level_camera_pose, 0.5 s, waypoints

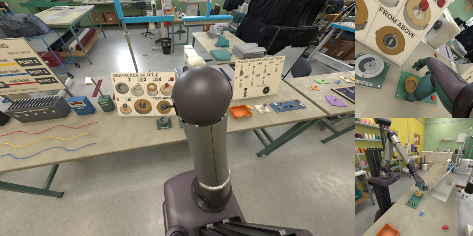R 29 600 510, 0 100 -1, 3 1 100, 80, tips 15 -1 124, 24 94 126, 6 94 125, -10 40 66, -22 39 60. Camera 675, 0 78 63, 100 0 0
R507650378500600499503501600080t500500500i500500500m500500500r500500500l500500500

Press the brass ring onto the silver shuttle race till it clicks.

R515655379500600500459500591080i500501500m500501500l500500501
